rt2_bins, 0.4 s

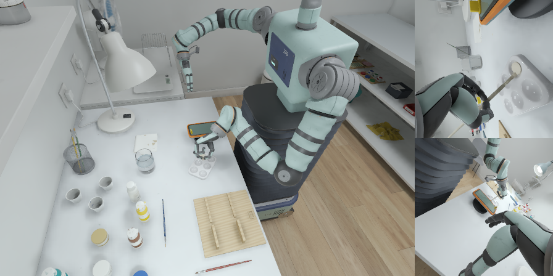R 416 -247 126, 0 0 -100, -1 100 0, 81, tips 13 -16 101, 18 94 102, 3 95 103. L 430 181 61, 18 68 -71, -97 26 0, 0, tips 14 -30 90, 16 -45 91, 5 -38 54. Base. Camera 546 694 756, -17 -66 -73, -98 21 4

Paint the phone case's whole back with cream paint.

0 128 128 128 128 128 128 0 128 128 128 128 128 128 128 128 128 128 128 128 128 128 128 255 128 128 128 128 128 128 128 128 128 128 128 128
